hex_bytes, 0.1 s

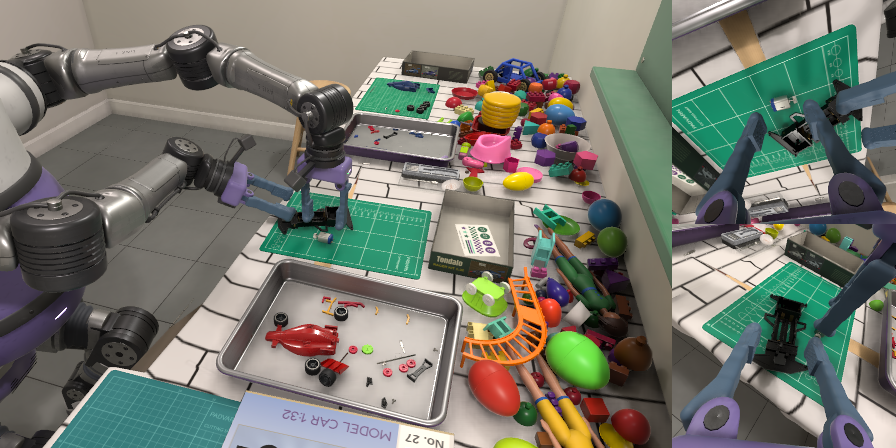R -89 525 802, 88 47 11, 12 0 -99, 56. L -12 517 744, 0 100 0, -94 0 35, 48. Camera 573, 1 58 81, 100 -2 0

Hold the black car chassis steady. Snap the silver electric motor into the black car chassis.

8008018008008008007048047FE80280080080084D
